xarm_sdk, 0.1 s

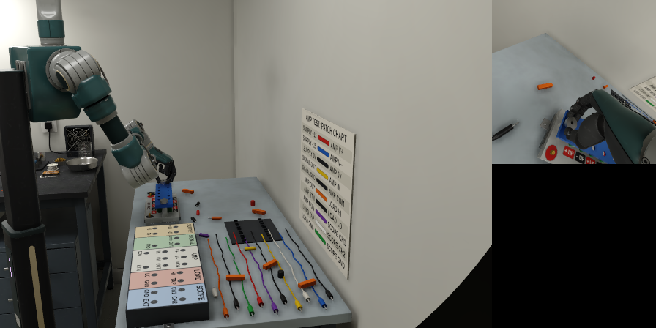R 431 44 91, 0 2 -100, 85 -53 -1, 17, tips 15 30 124, 24 61 125, 6 62 125, -10 42 56, -22 41 51. Base. Camera -447 -1554 627, 61 75 -26, 78 -63 -1
arm.set_servo_cartesian([430.7, 43.6, 91.2, -179.4, -0.7, 58.0])
arm.set_gripper_position(149)
arm.move_thumb(15.3, 29.8, 124.0)
arm.move_index(23.7, 60.8, 125.3)
arm.move_middle(6.0, 62.4, 125.4)
arm.move_ring(-9.9, 42.0, 56.2)
arm.move_little(-21.7, 41.4, 51.0)
base.move(0.0, 0.0, 0.0)

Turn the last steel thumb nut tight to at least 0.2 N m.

arm.set_servo_cartesian([431.3, 42.3, 91.8, -179.4, -0.7, 59.5])
arm.set_gripper_position(29)
arm.move_thumb(15.3, 30.8, 123.9)
arm.move_index(23.7, 59.8, 125.3)
arm.move_middle(6.0, 61.4, 125.4)
arm.move_ring(-10.4, 41.5, 56.8)
arm.move_little(-21.3, 41.4, 50.9)
base.move(-0.1, 0.0, 0.0)
